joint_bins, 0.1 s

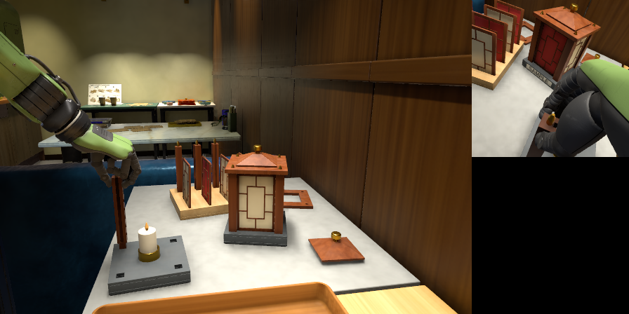R joints -46 110 127 -18 116, 404 -264 183, -3 29 -96, 99 13 1, 14, tips 17 32 124, 24 61 125, 6 61 125, -10 43 56. Torso joints 750. Base. Camera 553 -959 402, 14 96 -25, 99 -15 0

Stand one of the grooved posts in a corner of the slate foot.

128 128 128 128 128 1 128 128 128 128 128 128 128 128 128 128 128 128 128 128 128 128
